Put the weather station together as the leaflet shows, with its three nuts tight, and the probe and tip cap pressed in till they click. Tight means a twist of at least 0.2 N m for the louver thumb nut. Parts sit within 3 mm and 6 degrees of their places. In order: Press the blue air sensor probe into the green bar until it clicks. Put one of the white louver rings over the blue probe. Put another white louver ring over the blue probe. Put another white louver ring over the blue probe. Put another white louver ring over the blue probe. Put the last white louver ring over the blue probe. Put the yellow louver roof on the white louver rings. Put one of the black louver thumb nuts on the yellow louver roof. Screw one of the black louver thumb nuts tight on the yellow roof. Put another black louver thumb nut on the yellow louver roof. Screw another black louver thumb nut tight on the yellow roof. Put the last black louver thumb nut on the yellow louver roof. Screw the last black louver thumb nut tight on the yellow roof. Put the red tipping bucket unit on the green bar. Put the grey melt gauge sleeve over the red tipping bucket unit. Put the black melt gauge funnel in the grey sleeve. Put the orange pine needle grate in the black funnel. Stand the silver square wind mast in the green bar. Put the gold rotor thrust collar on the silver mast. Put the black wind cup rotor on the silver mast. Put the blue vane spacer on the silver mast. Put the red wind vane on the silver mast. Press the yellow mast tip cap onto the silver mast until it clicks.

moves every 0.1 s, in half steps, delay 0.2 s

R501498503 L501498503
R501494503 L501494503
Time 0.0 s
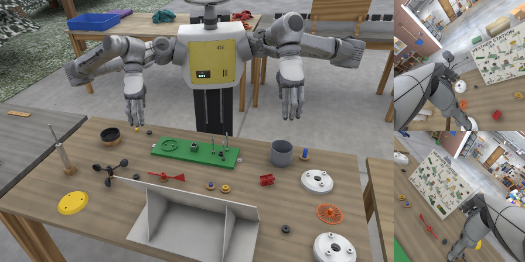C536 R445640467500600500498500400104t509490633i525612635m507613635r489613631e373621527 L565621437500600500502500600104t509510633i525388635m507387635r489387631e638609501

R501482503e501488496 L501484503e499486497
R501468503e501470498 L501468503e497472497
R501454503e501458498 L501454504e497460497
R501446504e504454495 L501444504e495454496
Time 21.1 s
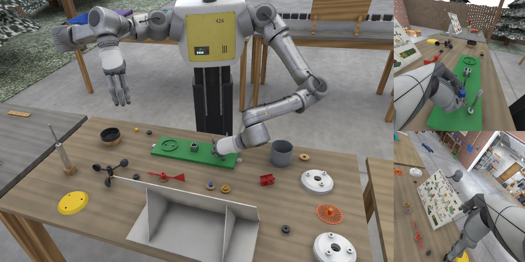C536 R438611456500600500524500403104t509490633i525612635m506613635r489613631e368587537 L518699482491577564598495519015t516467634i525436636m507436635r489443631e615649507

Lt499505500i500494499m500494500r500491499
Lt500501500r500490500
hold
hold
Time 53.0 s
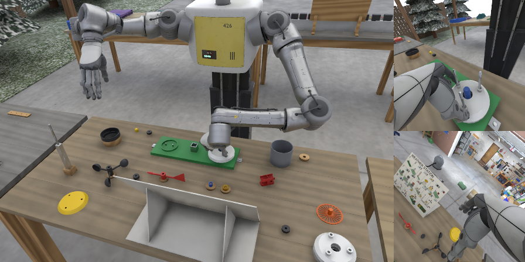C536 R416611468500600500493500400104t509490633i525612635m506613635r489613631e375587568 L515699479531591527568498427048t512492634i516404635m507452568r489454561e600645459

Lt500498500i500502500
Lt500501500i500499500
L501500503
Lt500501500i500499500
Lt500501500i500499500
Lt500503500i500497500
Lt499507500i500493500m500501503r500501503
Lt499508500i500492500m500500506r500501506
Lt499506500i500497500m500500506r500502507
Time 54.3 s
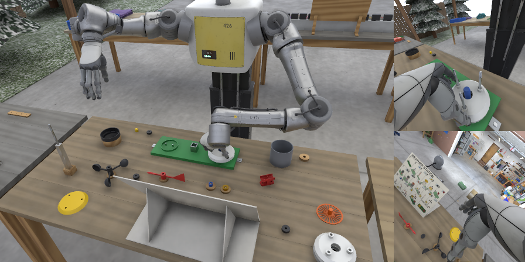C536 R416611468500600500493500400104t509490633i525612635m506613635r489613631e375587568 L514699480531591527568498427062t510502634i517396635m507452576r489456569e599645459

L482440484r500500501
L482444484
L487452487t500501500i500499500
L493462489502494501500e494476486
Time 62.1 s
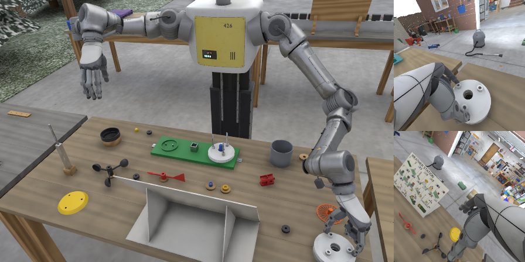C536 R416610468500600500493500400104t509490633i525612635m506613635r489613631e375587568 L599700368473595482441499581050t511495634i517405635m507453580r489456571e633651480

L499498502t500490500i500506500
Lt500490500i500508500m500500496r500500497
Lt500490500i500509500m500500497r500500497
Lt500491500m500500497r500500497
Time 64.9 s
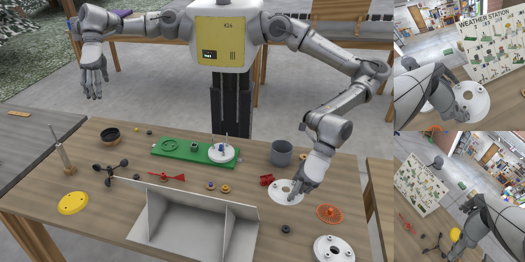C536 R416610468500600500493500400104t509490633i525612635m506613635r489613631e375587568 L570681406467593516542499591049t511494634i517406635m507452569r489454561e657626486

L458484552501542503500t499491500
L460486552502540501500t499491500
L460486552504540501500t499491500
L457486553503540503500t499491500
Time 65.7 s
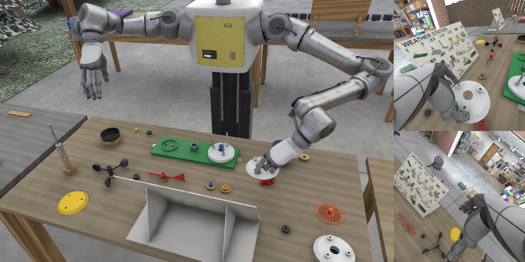C536 R416610468500600500493500400104t509490633i525612635m506613635r489613631e375587568 L553676428480592534585499553049t511494634i517406635m507452569r489454561e653620479

L457486553504540501500t499491500
L457486553502540501500t499491500
L457486553502540501500t499491500
L457486553504540501500t499491500
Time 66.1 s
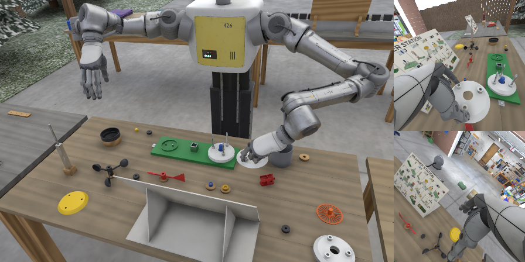C536 R416610468500600500493500400104t509490633i525612635m506613635r489613631e375587568 L544674440491591540596498526049t511494634i517406635m507452569r489454561e648622474

L457486553504540501500t499491500
L457488553503540499500t499491500
L457488553503540499500t499491500
L459488556503540499500t499491500
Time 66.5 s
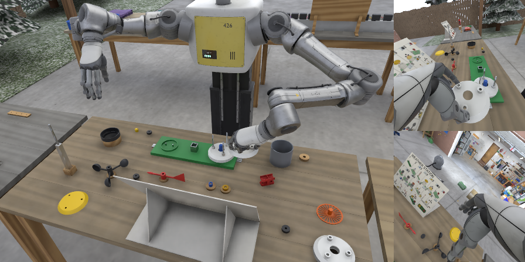C536 R416611468500600500493500400104t509490633i525612635m506613635r489613631e375587568 L536671451502591542600499497049t511494634i517406635m507452569r489454561e639625467

L459488556502538501500t499491500
L459490556502538501500t499491500
L457492553503538499500t499491500
L459494554503540499500t499491500
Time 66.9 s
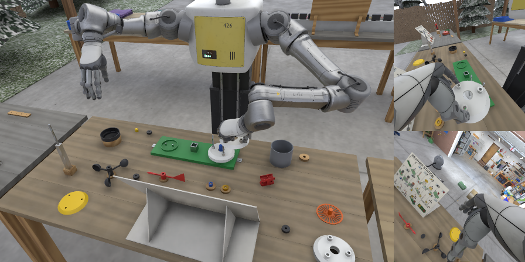C536 R416611468500600500493500400104t509490633i525612635m506613635r489613631e375587568 L527669462515590541595498469049t511494634i517406635m507452569r489454561e627628460

L459496556503540499500t499491500
L459500554502538501500t499491500
L466508548500534500500t499491500
L474516540501528498500t499491500
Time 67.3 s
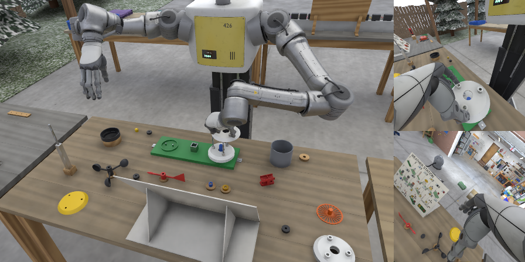C536 R416611468500600500493500400104t509490633i525612635m506613635r489613631e375587568 L519668473527589536582498443049t511494634i517406635m507452569r489454561e612631454

L484522524501520498500t499491500
L494528513502512501500t499491500
L501528504499506502500t499491500
L503524503t499491500
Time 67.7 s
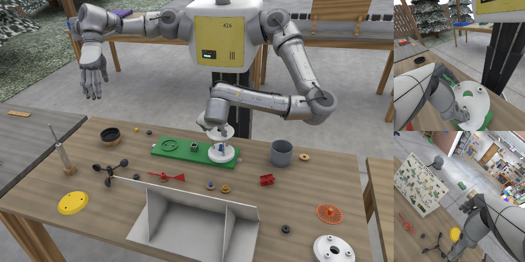C536 R415611468500600500493500400104t509490633i525612635m506613635r489613631e375587568 L513672480534589531570498429049t511494634i517406635m507452569r489454561e599634452

L503512503t499491500
Lt499491500
L502498501t499491500
Lt499491500
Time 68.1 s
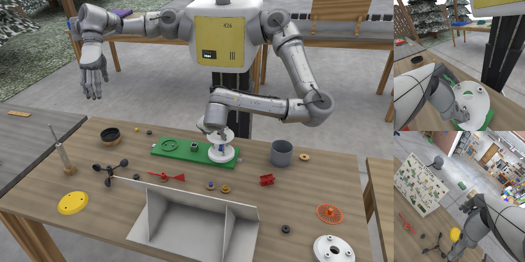C536 R416611468500600500493500400104t509490633i525612635m506613635r489613631e375587568 L513677480534589530569498427049t511494634i517406635m507452569r489454561e598636453

Lt499491500
Lt499491500
L504500501t499491500
Lt499491500
L504498501t499491500
Lt499491500
L504498501t499491500
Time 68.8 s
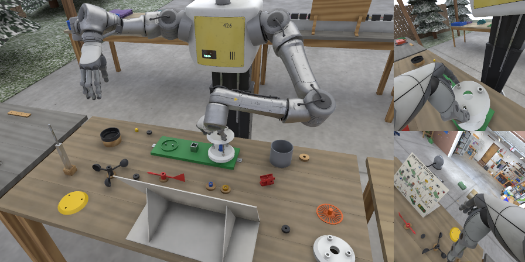C536 R416611468500600500493500400104t509490633i525612635m506613635r489613631e375587568 L514677480534589530569498427049t511494634i517406635m507452569r489454561e598636453

Lt499491500
L504502501t499491500
L506506502499498504500t499491500
L506510502t499491500
L506512502t499491500
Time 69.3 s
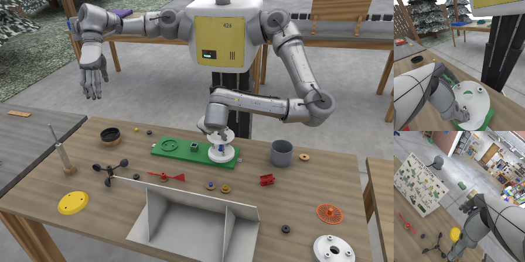C536 R416611468500600500493500400104t509490633i525612635m506613635r489613631e375587568 L514677480534589530569498428049t511494634i517406635m507452569r489454561e598636453

L504514501499500502500t499491500
L502514501t499491500
L502514501t499491500
L502514501t499491500
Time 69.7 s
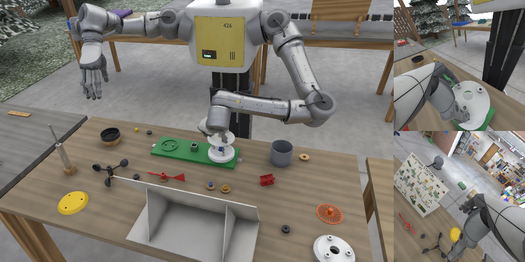C536 R416611468500600500493500400104t509490633i525612635m506613635r489613631e375587568 L514680480532590530570499428049t511494634i517406635m507452569r489454561e600638454

L504514501t499491500
L504512501t499491500
L501514503t498491500
L501518503t498491500
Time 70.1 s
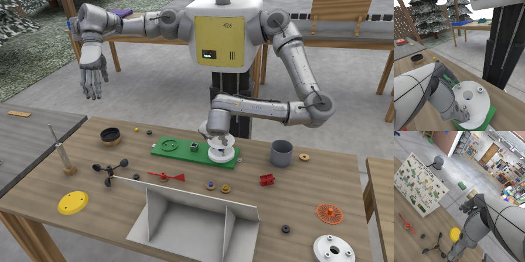C536 R416611468500600500493500400104t509490633i525612635m506613635r489613631e375587568 L514683480532590530569499428049t511494634i517406635m507452569r489454561e600639455

L502526501t498491500
L502534501t498491500
L504536501t498491500
L504530501t498491500
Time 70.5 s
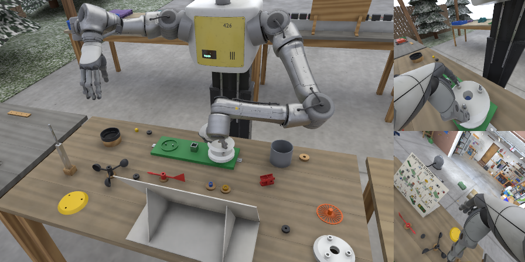C536 R416611468500600500493500400104t509490633i525612635m506613635r489613631e375587568 L514688480532590530569499428049t511494634i517406635m507452569r489454561e600641457

L502522501t498491500
L501514503t498491500
L503508503t498491500
Lt498491500
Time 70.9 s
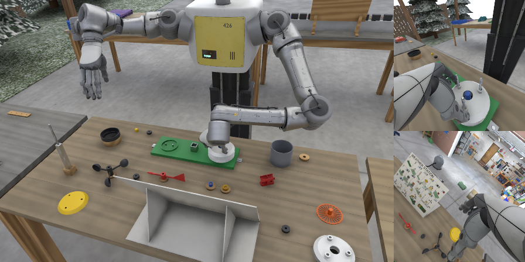C536 R416611468500600500493500400104t509490633i525612635m506613635r489613631e375587568 L514695480532590530570499428049t511494634i517406635m507452569r489454561e599644458

Lt498491500
L502500501t498491500
Lt498491500
Lt499496500i500504500
Lt500501500i499500500
Li500499500
hold
Lt500501500i501499500
Li500499500
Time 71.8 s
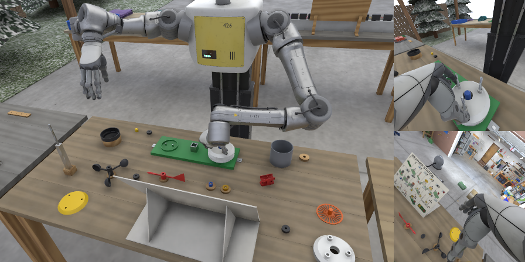C536 R416611468500600500493500400104t509490633i525612635m506613635r489613631e375587568 L514695480532590529569499428052t511496634i517404635m507452569r489454561e599645459

Lt499505500i500494500m500500501
Lt499508500i500490500m500501505r500502505
Lt499508500i500493500m500500506r500502507
Lt500502500i500498500m500500507r500502507
L501490498t500498500m500500506r500500505
L496476494t501497500m500501505r500500503
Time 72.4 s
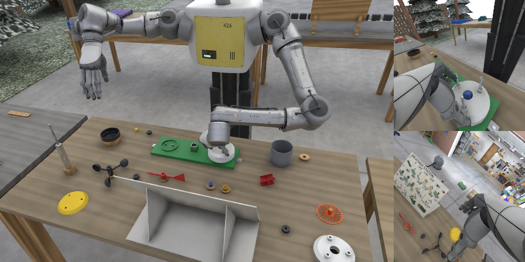C536 R416611468500600500493500400104t509490633i525612635m506613635r489613631e375587568 L514695480532590529569499428064t510504634i517396635m507452574r489456567e599645459

L489458488i499501500
L482446484t500499500m500500501
L480442483i500501500
L483448486
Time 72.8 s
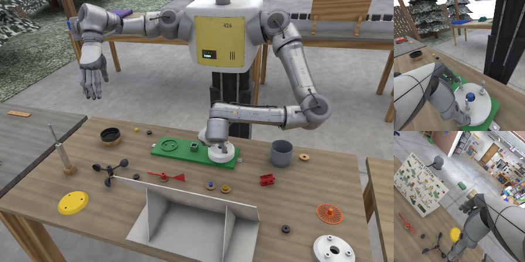C536 R416611468500600500493500400104t509490633i525612635m506613635r489613631e375587568 L512689478532590529569499428060t510501634i516397635m507453580r489456571e598643457

L490456486500498500500t500501500i500498500
L496468486500492500500i500498500
L506476481500484500500
L517480468500474500500
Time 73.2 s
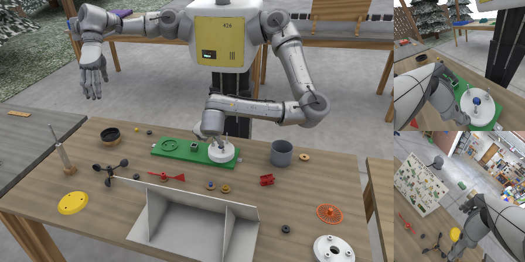C536 R415611468500600500493500400104t509490633i525612635m506613635r489613631e375587568 L509679474532590529570499429061t510502634i516396635m507453580r489456571e594637453

L529486457499468502500
L539492452499464502500
L544498449497462501500
L546500450498462499500
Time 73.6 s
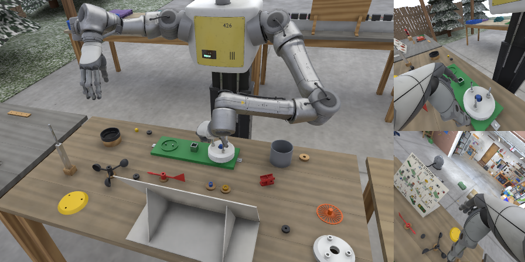C536 R416611468500600500493500400104t509490633i525612635m506613635r489613631e375587568 L512676467525590535583499444062t510502634i516395635m507453580r489456571e602635453

L546502450498460499500
L545506452499460502500e565488521
L545508452497462501500
L547508452498462499500
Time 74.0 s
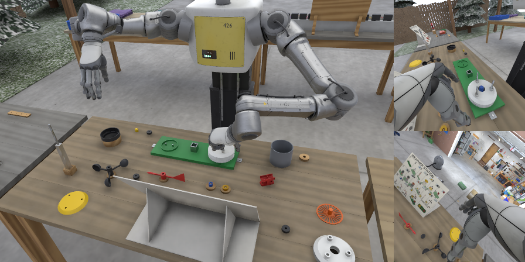C536 R416611468500600500493500400104t509490633i525612635m506613635r489613631e375587568 L521676456514591540595498470062t510502634i516395635m507453580r489456571e616633457

L547506452498460499500
L546508454497460501500
L546508454497462501500
L546510454498462499500
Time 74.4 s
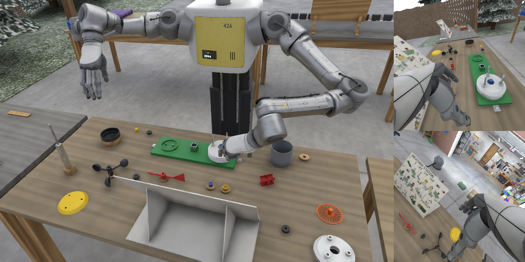C536 R416611468500600500493500400104t509490633i525612635m506613635r489613631e375587568 L530678446502591541600498498062t510502634i516395635m507453580r489456571e629631463

L546510454498462499500
L546510456496462499500
L546508456496460499500
L546508456498460499500
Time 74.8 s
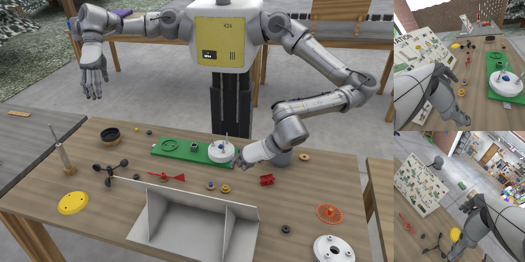C536 R416611468500600500493500400104t509490633i525612635m506613635r489613631e375587568 L539680436491592539597498526062t510502634i516395635m507453580r489456571e639629469

L546508456498460499500
L546510456498462499500
L544508455496462499500
L544508455496460499500
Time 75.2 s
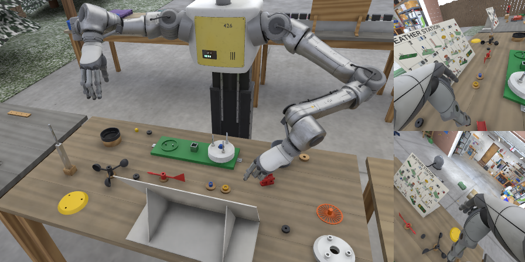C536 R416610468500600500493500400104t509490633i525612635m506613635r489613631e375587568 L548682425481592534585498553062t510502634i516395635m507453580r489456571e647627475

L544508455498460499500
L544510455498462499500
L544510455499462497500
L543510457499460497500
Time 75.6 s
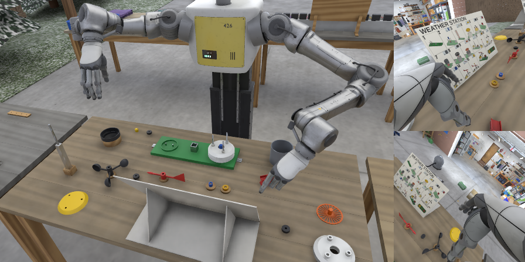C536 R416610468500600500493500400104t509490633i525612635m506613635r489613631e375587568 L557684415473592527567498574062t510502634i516395635m507453580r489456571e652627480

L543510457499460497500
L543508457496460499500
L541510457499460497500
L542510455499460497500
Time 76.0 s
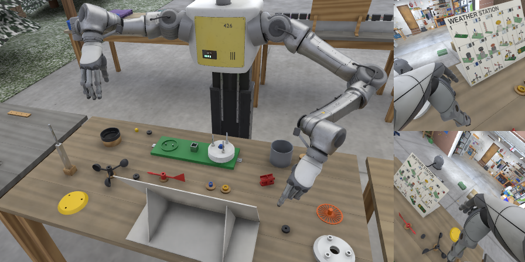C536 R416610468500600500493500400104t509490633i525612635m506613635r489613631e375587568 L566686405467593518543498590062t510502634i516395635m507453580r489456571e653630484

L541510457499460497500
L541508457499460497500
L541508457499460497500
L542510455499460497500
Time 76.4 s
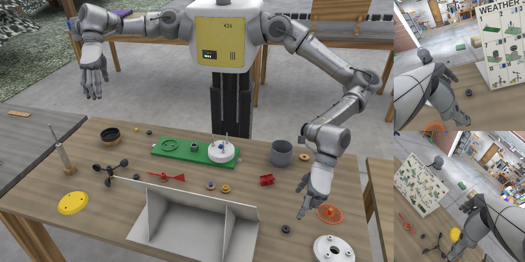C536 R416610468500600500493500400104t509490633i525612635m506613635r489613631e375587568 L575688395465593508515498599062t510502634i516395635m507453580r489456571e652636487

L541510457499460497500
L541508457499462497500
L539510456499462496500
L539510456499460496500
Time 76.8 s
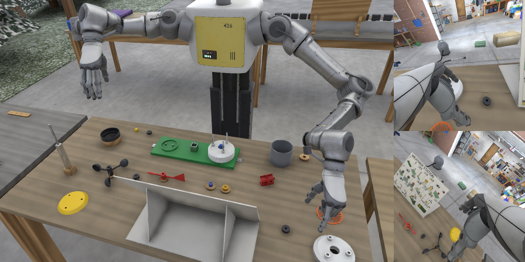C536 R416610468500600500493500400104t509490633i525612635m506613635r489613631e375587568 L584690385465594497487498599062t510502634i516395635m507453580r489456571e648642487

L539508456499460497500
L537508457501462498500
L533508462501466498500
L527504469501470498500
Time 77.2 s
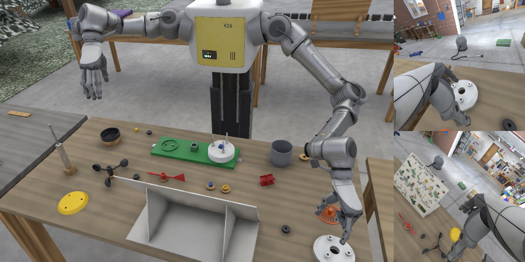C536 R416610468500600500493500400104t509490633i525612635m506613635r489613631e375587568 L593693375468594488460498592062t510502634i516395635m507453580r489456571e642647484

L520504477499478497500
L511502485499486497500
L508502494501492498500
L503498499
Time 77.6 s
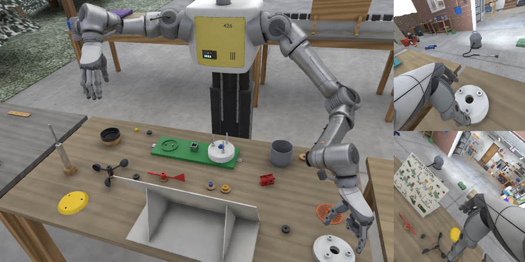C536 R416611468500600500493500400104t509490633i525612635m506613635r489613631e375587568 L599694368471594483444498583062t510502634i516395635m507453580r489456571e635649481

hold
L499498502
hold
hold
hold
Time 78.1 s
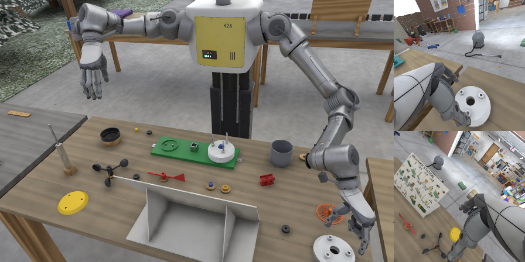C536 R416610468500600500493500400104t509490633i525612635m506613635r489613631e375587568 L599694367472594482442498581062t510502634i516395635m507453580r489456571e634650480

L497498501
hold
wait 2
L498512506e494502498
L496528505e491508501
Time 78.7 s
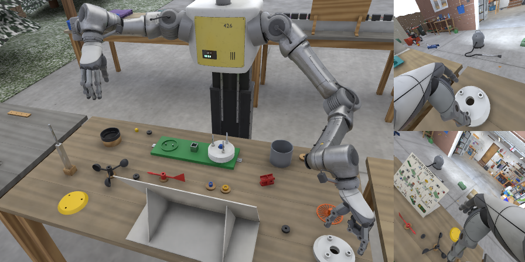C536 R416611468500600500493500400104t509490633i525612635m506613635r489613631e375587568 L599694367472594482442498581062t510502634i516395635m507453580r489456571e634650479

L498538506501498498500e487512500
L499536504
L501526503
L501516503
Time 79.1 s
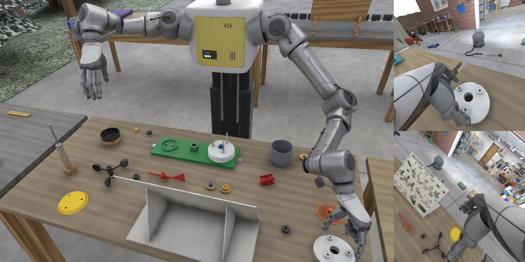C536 R416611468500600500493500400104t509490633i525612635m506613635r489613631e375587568 L598701368473595483441498581062t510502634i516395635m507453580r489456571e633651480

L501508503
L499502502
hold
Lt500498500i500502500
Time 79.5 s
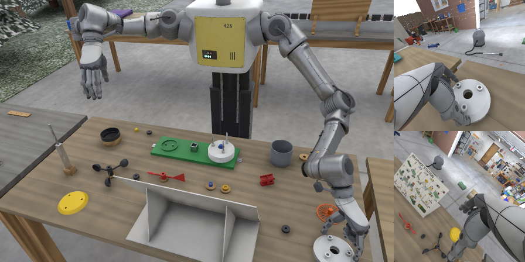C536 R416610468500600500493500400104t509490633i525612635m506613635r489613631e375587568 L599704368473595483441498581062t510502634i516395635m507453580r489456571e631653480

Lt501494500i500506500
hold
Lt501495500i500505500
Lt501495500i500506500
Lt501495500
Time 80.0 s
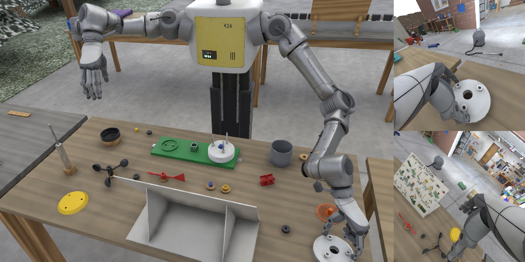C536 R416610468500600500493500400104t509490633i525612635m506613635r489613631e375587568 L598704368473595483441498581052t511496634i516402635m507453580r489456571e631653480

Lt500499500i500506500
Lt500497500i500503500
Lt500492500i500507500m500500498r500500499
Lt500489500i500508500m500500496r500500497
Lt500489500i500509500
Lt500490500m500500497r500500497
Lt500490500m500500497r500500497
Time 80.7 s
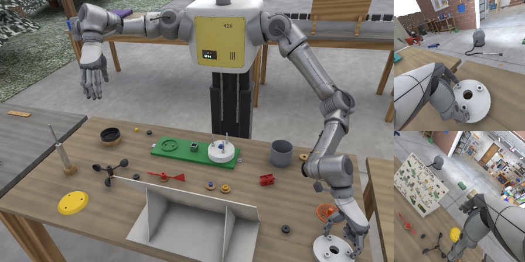C536 R416610468500600500493500400104t509490633i525612635m506613635r489613631e375587568 L598704368473595483441498581048t511494634i516405635m507453578r489456570e631653480

Lt500490500m500500497r500500497
Lt500490500i501510500m500500497r500499497
L501496503t500490500m500500497r500499497
L501488503t500490500m500500497r500499497
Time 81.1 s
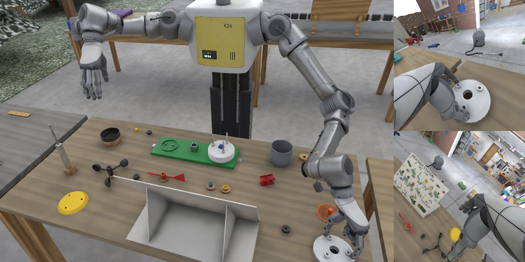C536 R416610468500600500493500400104t509490633i525612635m506613635r489613631e375587568 L598704368473595483441498581048t511493634i516405635m507453574r489456566e631653480

L499478502t500490500m500499497r500499498
L499472502497504501500t500490500
L499470504497508501500t500490500r500499499
L494468513500516500500t500490500
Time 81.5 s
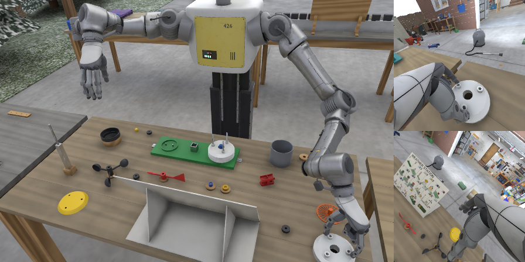C536 R416611468500600500493500400104t509490633i525612635m506613635r489613631e375587568 L598702368473595483441498581048t511493634i517405635m507452570r489455562e632652480

L486468523500524500500t500490500
L476468536499532502500t500490500
L469468545499536504500t500490500
L465470550501540503500t500490500
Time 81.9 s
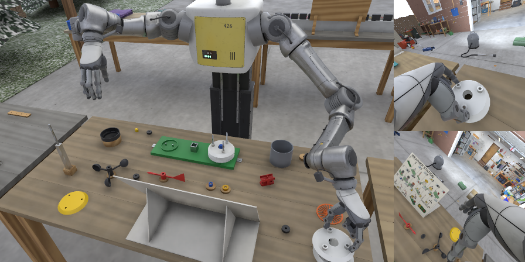C536 R416610468500600500493500400104t509490633i525612635m506613635r489613631e375587568 L597696370471595485450499587049t511493634i517405635m507452569r489454561e637649482

L463474549501540503500t500490500
L462478551501540504500t500490500e536466512
L462482551501540504500t500490500e535464509
L464482553501540503500t500490500
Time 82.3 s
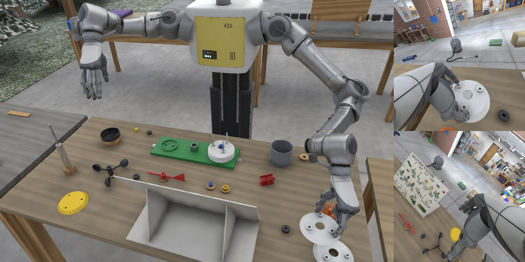C536 R416610468500600500493500400104t509490633i525612635m506613635r489613631e375587568 L589690380467594493475499597048t511493634i517405635m507452569r489454561e645644486

L464482553501540503500t500490500
L462482553501540504500t500490500
L460484552501540504500t500490500
L460484552501540503500t500490500
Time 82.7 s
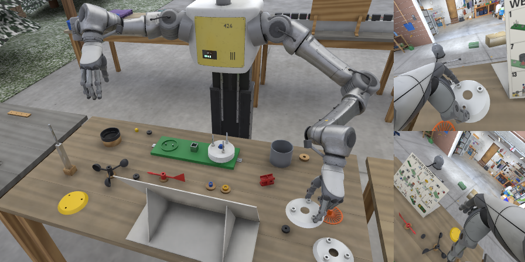C536 R416610468500600500493500400104t509490633i525612635m506613635r489613631e375587568 L581687391465594503504499600048t511493634i517405635m507452569r489454561e652637488

L461484550501540503500t500490500
L460484552501540503500t500490500
L460484552501540503500t500490500
L460484552503540503500t500490500
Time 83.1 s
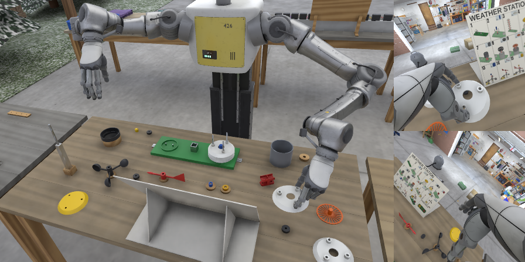C536 R416610468500600500493500400104t509490633i525612635m506613635r489613631e375587568 L573684402466593513532499595048t511493634i517405635m507452569r489454561e656631488

L458484552503540503500t500490500
L460484552501540503500t500490500
L460484552501540503500t500490500
L460484552503540503500t500490500
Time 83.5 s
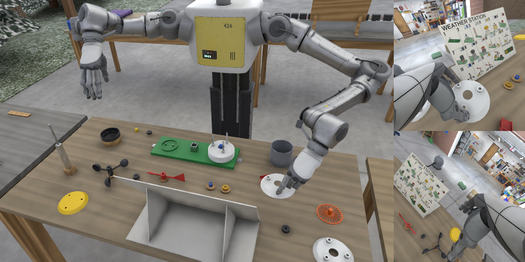C536 R416610468500600500493500400104t509490633i525612635m506613635r489613631e375587568 L564681413470593523558499582048t511493634i517405635m507452569r489454561e656625485

L457484553504540501500t500490500
L457486553504540501500t500490500
L458484552502540501500t500490500
L458484552502540501500t500490500
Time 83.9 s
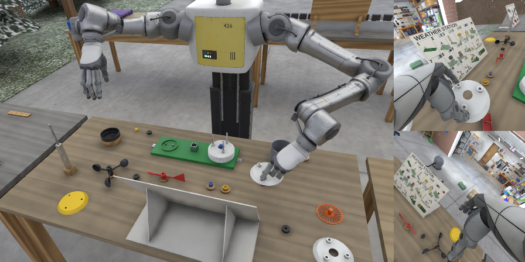C536 R416610468500600500493500400104t509490633i525612635m506613635r489613631e375587568 L556679424477592531578499562048t511493634i517405635m507452569r489454561e654623481

L457484553504540501500t500490500
L457484555504540501500t500490500
L457484553504540501500t500490500
L456484553502540501500t500490500
